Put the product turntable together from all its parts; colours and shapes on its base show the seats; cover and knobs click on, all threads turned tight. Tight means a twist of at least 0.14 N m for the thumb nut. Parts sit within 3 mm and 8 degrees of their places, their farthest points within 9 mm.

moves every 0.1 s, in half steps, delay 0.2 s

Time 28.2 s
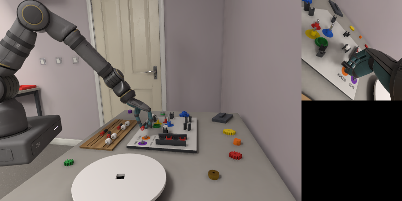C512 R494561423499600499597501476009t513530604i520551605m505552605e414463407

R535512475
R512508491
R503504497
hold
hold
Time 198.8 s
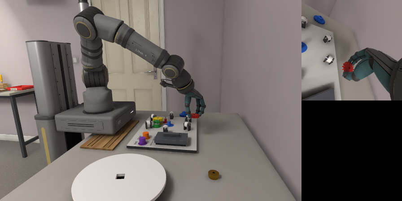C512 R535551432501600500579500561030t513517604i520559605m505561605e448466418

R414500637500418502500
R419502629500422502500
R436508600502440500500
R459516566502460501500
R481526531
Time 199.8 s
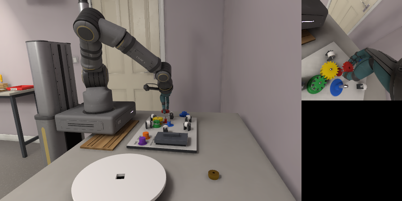C512 R513559466500600500521500598030t513517604i520559605m505561605e450468416

hold
hold
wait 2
R500500500501496498500
R498502500501494498500
R498506500
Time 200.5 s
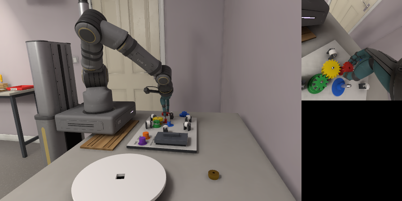C512 R513560466500600500521500598030t512517605i520559605m505561605e451469415

R498508500
R500510500500498500500
R500512498t501513497
R501512498
R502514500
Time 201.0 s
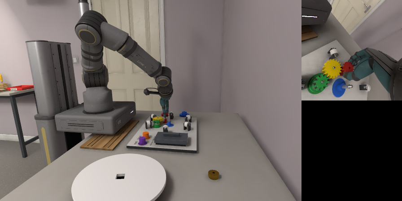C512 R513562466501600501518499598030t512517605i520559605m505561605e452471414

R500512500
R500512500
hold
hold
hold
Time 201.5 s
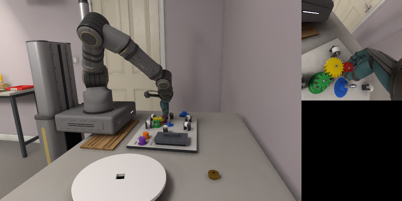C512 R513565466501600501518499598030t512517604i520559605m505561605e454472413

Rt501510498i500497500m500494499
R500498500t500503500i500499500m500498500
Rt500499500i500501500m500501500
R500498500t500499500
Rt500499500i500502500m500502500
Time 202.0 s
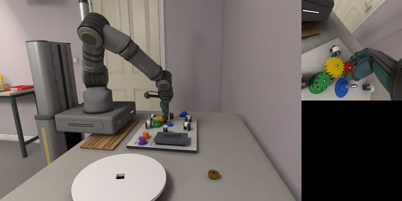C512 R513565466501600501518499598032t512517605i520560605m505562606e453472413

R501496498t500498500i500502500m500502500
R501486498t500494500i500506500m500506500
R500472500i500506500
R500448500t500496500m500503500
R505430503500502500500t500499500
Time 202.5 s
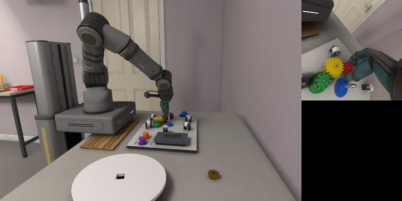C512 R513564465501600501518499598040t512512605i520564605m505567606e452471414

R524438513500508500500t500495500i500507500m500505500
R547460530500514500500t500489500i500512500m500511500
R580482550500524502500i500511500
R607496564500532502500
R624512574500538500500
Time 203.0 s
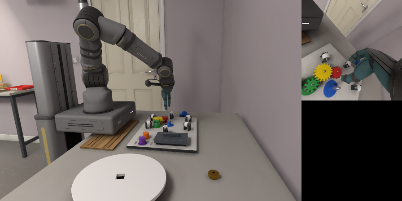C512 R519552469501600500524500597059t512504605i520575605m505575606e453466419

R626526578500540498500
R622544575500540498500
R612556569501536498500
R585550551500526498500
R553534530500516498500
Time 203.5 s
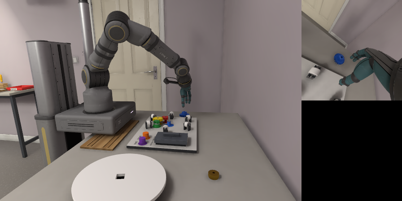C512 R546557486500600500552500586067t512499605i520579605m505579605e478471433

R524516513500508498500
hold
hold
hold
hold
